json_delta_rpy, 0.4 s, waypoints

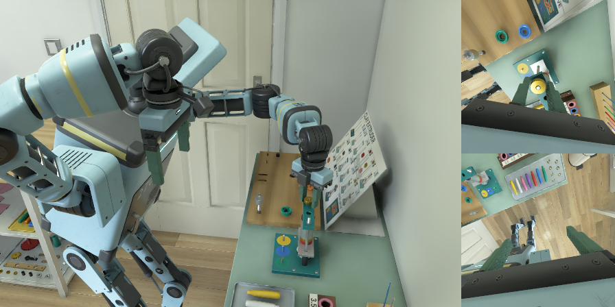R 328 -281 509, 0 0 -100, 0 -100 0, 110. L 568 80 190, 0 0 -100, 85 -53 0, 33. Base. Camera 633 -846 904, -27 81 -52, 95 30 -2

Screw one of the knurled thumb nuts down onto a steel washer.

{"right": {"position": {"x": -0.2, "y": 0.0, "z": -0.1}}, "left": {"position": {"x": 0.1, "y": 0.0, "z": 0.2}, "rotation": {"roll": 0.0, "pitch": 0.0, "yaw": 3.2}, "grip": 0.00}, "base": {"forward": -0.1, "left": 0.2, "turn_left": 0.0}}
